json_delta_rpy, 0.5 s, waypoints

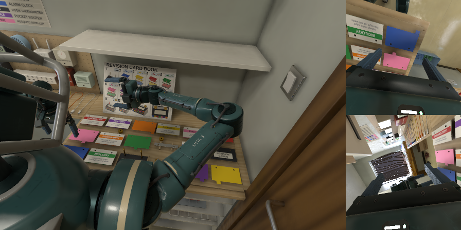R 504 3 272, 22 96 -20, -10 -18 -98, 110. L 367 196 138, 0 0 -100, 0 100 0, 110. Base. Camera -96 -286 700, 76 3 -65, 9 -99 6

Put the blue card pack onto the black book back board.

{"right": {"position": {"x": -33.8, "y": -70.8, "z": -64.5}, "rotation": {"roll": -28.7, "pitch": -31.6, "yaw": 33.6}}, "left": {"position": {"x": -0.1, "y": -0.3, "z": 0.2}}, "base": {"forward": -0.2, "left": -0.2, "turn_left": 0.0}}
